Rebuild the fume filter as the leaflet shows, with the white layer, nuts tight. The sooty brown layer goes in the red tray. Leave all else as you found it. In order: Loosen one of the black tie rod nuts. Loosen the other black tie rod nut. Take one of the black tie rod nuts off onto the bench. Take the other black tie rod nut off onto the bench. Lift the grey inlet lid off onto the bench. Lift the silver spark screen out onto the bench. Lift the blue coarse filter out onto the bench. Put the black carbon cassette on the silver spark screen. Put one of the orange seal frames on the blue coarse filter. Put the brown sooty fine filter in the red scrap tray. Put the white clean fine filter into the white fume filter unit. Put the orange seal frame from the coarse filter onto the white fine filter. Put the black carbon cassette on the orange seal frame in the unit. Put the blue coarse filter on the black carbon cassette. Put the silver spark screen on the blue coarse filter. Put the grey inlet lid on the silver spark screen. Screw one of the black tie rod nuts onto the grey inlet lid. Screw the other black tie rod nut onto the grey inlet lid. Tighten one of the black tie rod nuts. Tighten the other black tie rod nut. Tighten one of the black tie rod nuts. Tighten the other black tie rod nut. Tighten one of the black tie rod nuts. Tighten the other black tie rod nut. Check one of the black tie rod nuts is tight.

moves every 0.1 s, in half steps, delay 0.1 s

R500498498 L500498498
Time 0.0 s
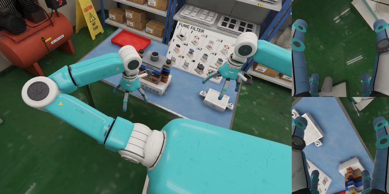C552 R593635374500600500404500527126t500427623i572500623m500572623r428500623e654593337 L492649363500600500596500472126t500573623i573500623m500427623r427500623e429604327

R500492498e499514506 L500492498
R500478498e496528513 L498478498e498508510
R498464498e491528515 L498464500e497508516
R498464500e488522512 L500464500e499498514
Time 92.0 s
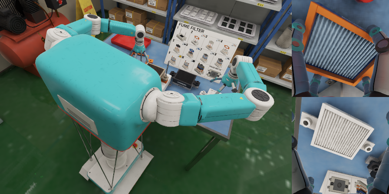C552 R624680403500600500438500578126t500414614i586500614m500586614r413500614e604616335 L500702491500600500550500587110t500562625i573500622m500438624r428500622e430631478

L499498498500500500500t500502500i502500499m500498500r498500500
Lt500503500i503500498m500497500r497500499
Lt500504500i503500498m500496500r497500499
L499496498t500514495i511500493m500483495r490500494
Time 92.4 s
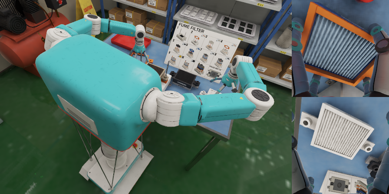C552 R624680404500600500438500578126t500414614i586500614m500586614r413500614e604616335 L500702491500600500550500587117t500565625i576500621m500435624r425500621e430631478

L499486498500504500500t500517491i512500492m500482492r487500491
L499472498500508500500t500514492i507500495m500485493r492500495
L500454500500508500500t500508495i501500499r497500498
L500438500t500501500i496500503m500499500r504500503
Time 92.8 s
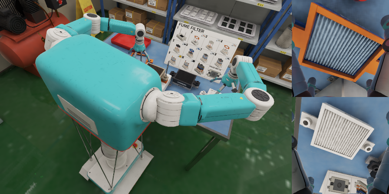C552 R624680404500600500438500578126t500414614i586500614m500586614r413500614e604616335 L500698491500600500553500585126t500582617i586500614m500417617r414500615e430630479

L499416498500504500500t500503498i501500500m500497498r499500500
L499398496500506500500r498500499
L498390497500506500500
L499390496500506500500i501500499
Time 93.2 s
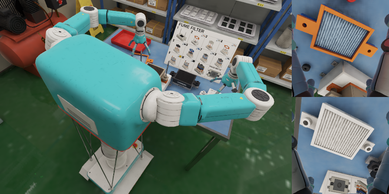C552 R624680404500600500438500578126t500414614i586500614m500586614r413500614e604616335 L500680491500600500556500583126t500585615i586500615m500415615r414500615e428621481

L501390494500508500500t500501499m500499499
L505392487500510500500
L513400467500512500500
L523412445500512500500
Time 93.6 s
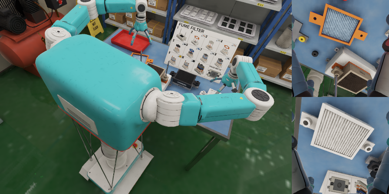C552 R624680404500600500438500578126t500414614i586500614m500586614r413500614e604616335 L501658490500600501561500579126t500587614i587500615m500414614r413500615e428610481

L533438424498510501500
L540462410498510501500
L545484403500510500500
L546494401500510500500
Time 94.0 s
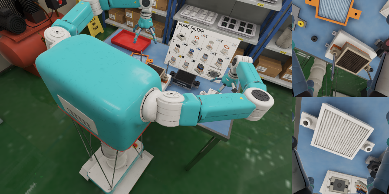C552 R624680404500600500438500578126t500414614i586500614m500586614r413500614e604616335 L508646473500600500567500574126t500587614i587500614m500413614r413500615e435603479

L544498399500510500500
L544498402500508500500
L540498410500508500500
L534498423500506500500
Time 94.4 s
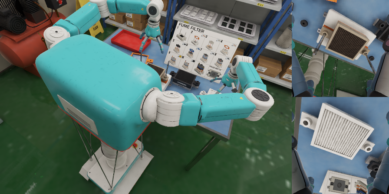C552 R624680404500600500438500578126t500414614i586500614m500586614r413500614e604616335 L518646452500600501572500569126t500587614i587500614m500413614r413500615e447602474

L525498444499504498500
L517498464499504498500
L508498483
L501496494
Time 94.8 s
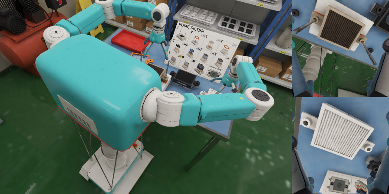C552 R624680403500600500438500578126t500414614i586500614m500586614r413500614e604616335 L523646441500600500575500567126t500587614i587500614m500413614r413500615e455602470

hold
hold
L499510498
L499526498
L497552499
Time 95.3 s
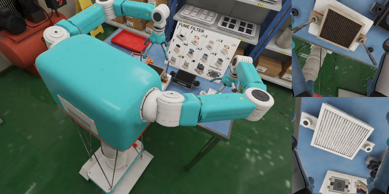C552 R624680403500600500438500578126t500414614i586500614m500586614r413500614e604616335 L523648441500600500575500567126t500587614i587500614m500413614r413500615e456602469

L498574501
L500590500
L500594500
L500588500
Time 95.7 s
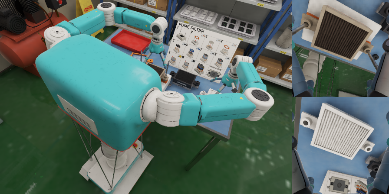C552 R624680404500600500438500578126t500414614i586500614m500586614r413500614e604616335 L523665441500600500575500567126t500587614i587500614m500413614r413500615e456610470

L497578499
L499562498
L500548500501500502500
L500536500
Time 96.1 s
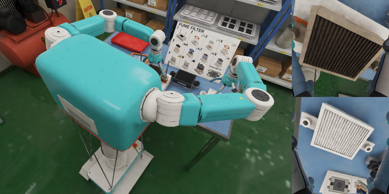C552 R624680404500600500438500578126t500414614i586500614m500586614r413500614e604616335 L523681441500600500575500566126t500587614i587500614m500413614r413500615e455620470

L497528499t500496503i495500503m500504503r507500504
L499514498502494499500t500489508i487500508m500512508r515500509
L499502498502490499500t500489508r514500508
Lt500488506i489500506m500512506r512500505
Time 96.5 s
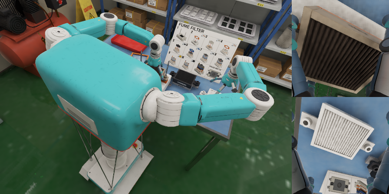C552 R624680404500600500438500578126t500414614i586500614m500586614r413500614e604616335 L523686441500600500573500568126t500580619i580500619m500419619r421500619e456623469

Lt500489502i501500499m500513503r499500499
L498498501500498500500t500491501m500512502
Lt500496500m500512501
Lt500499500m500505500
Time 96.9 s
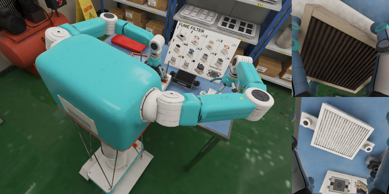C552 R624680403500600500438500578126t500414614i586500614m500586614r413500614e604616335 L523686441500600500572500570119t500567623i579500619m500434623r421500619e456623469

Lt500499500i501500500m500499500
Lt500497500i501500499
Lt500496501i499500501m500504501r502500501
Lt500497502i490500504m500515502r511500504
Lt500490503i480500507m500525502r521500507
Lt500485503i473500508m500532501r529500508
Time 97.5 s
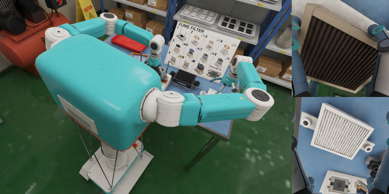C552 R624680403500600500438500578126t500414614i586500614m500586614r413500614e604616335 L523686441500600500572500570114t500563624i578500620m500436623r422500619e456623469

Li476500506m500531500
Lm500531500
hold
L501490502
L500480500
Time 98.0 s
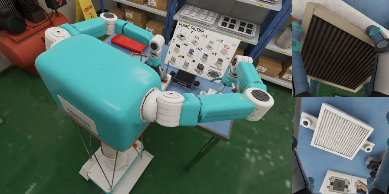C552 R624680403500600500438500578126t500414614i586500614m500586614r413500614e604616335 L522686441500600500571500570110t500561626i573500621m500438624r426500621e456623469

L500468500
L500458500
L500442500
L500426500
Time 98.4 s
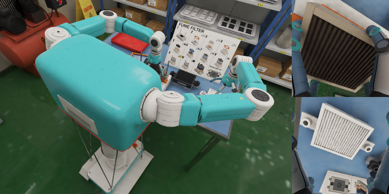C552 R624680403500600500438500578126t500414614i586500614m500586614r413500614e604616335 L522680441500600500571500570110t500561626i573500621m500438624r426500621e456620469

L501416497
L501414497e503462501
L501414497
L499416498
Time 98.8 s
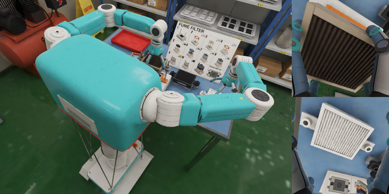C552 R624680403500600500438500578126t500414614i586500614m500586614r413500614e604616335 L523663441500600501571500570110t500561626i573500621m500438624r426500621e456612470

L498416497499502498500
L498420497
L498438497
L499460498
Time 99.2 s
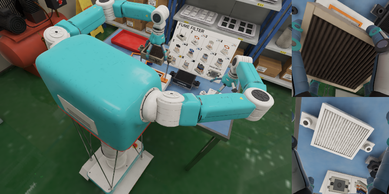C552 R624680404500600500438500578126t500414614i586500614m500586614r413500614e604616335 L523647441501600500572500570110t500561626i573500621m500438624r426500621e456603470

L499480498
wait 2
Li479500505m499531500r524500506
R499498498
R499506498 L492496506
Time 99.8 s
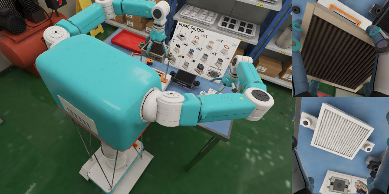C552 R624680404500600500438500578126t500414614i586500614m500586614r413500614e604616335 L523644441500600500572500570110t500561626i573500621m500438624r426500621e456601469

R499520498 L481496515
R498540501 L463496531m499532500r523500506
R498556501 L446496545m499532500
R498558501 L433498558m499532500
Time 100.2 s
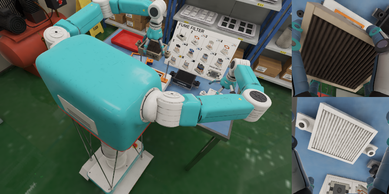C552 R624687404500600500438500578126t500414614i587500614m500586614r413500614e604618336 L517644446500600500572500570110t500562625i573500621m500438624r426500621e452601472

R497552499 L426496565i480500506m499532500
R497546499 L421496569m499532500
R499538498 L420496567m499532500
R499530498 L420496567m499531500
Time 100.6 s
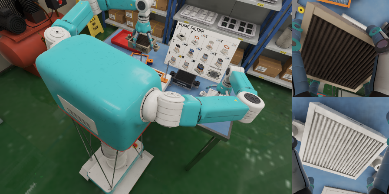C552 R624698404500600500438500578126t500414614i587500614m500586614r413500614e603625338 L502644461500600500572500570110t500562625i573500621m500438624r426500621e435602479

R499522498500498500500t500502502i496500503m500496503r504500503 L423496568m499531500
R501510497500494500500t500510507i489500508m500489508r512500508 L421496569m499532500
R499500498500490500500t500510507i489500507m500489507 L424496567m499532500
Rt500511507i487500506m500487506r513500506 L430496560m498532500
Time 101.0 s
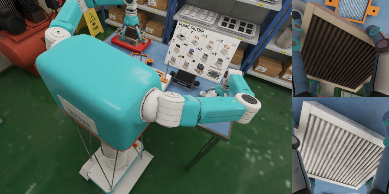C552 R624703404500600500436500576126t500419618i581500618m500581619r419500619e602628339 L485644476500600500572500570110t500562625i573500621m500438624r426500621e416603482

Rt500509504i486500503m500499500r513500503 L439496552m498532500
Rt500496498i489500502r512500502 L457496537m498532500
Rt500498499i490500501m500501500r509500501 L474496523m498532500
Rt500503501i492500503m500488505r507500503 L488496508m498532500
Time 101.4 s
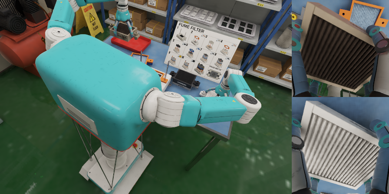C552 R624702404500600500434500575126t500422620i566500623m500579619r434500623e602628339 L474644486500600500572500570110t500562625i573500621m500438624r426500621e403603482

Rt500507503i493500503m500488505r507500503 L496496501m498532500
Rt500511505i489500502m500483507r512500502 Lm498532500
Rt500511504i487500501r514500501 Lm498532500
Rt500511504i485500501m500483506r515500501 Lm498532500r522500506
Rt500512504i484500501m500481506r516500501 Lm498532500
Rt500513505i483500502m500479507r518500502 Lm498532500
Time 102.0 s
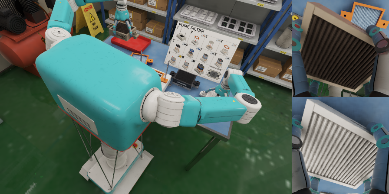C552 R624702404499600500434500575126t500425621i561500624m500576621r438500624e602628339 L474644487500600500572500570110t500562625i573500621m500438624r426500621e402603482

Rt500514505i481500502m500478507r520500502 Lm498532500
Rt500515505i479500501m500477507r521500502 Lm498532500
Rt500516505i478500501m500475507r523500502 Lm498532500
R499494498t500517505i476500501m500473507r525500501 Lm498532500
R499486498t500518505i474500500m500472507r526500501 Lm498532500
R500478500t500519505i472500500m500471507r528500501 Lm498532500
R500470500i471500500m500469507r530500500 Lm498532500
R499460498 Lm498532500
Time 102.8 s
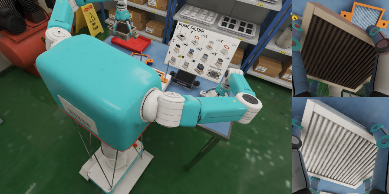C552 R624700404500600500434500575126t500426622i561500624m500575621r438500624e602627338 L474644487500600500572500570110t500562625i573500621m500438624r426500621e402603482

R499454498 Lm498532500
R499462498e503478498 Lm498532500
R499472498e502482499 Lm498532500r522501506
Lm498532500r522501506
